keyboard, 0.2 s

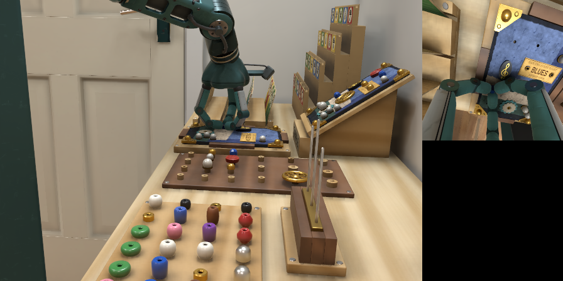R 33 237 933, 0 100 0, -36 0 -93, 8, tips 0 -12 136, 11 6 136, -11 6 136. Base. Camera 248, 0 27 96, 100 -2 0

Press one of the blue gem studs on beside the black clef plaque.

> a1 f6 s1 x3
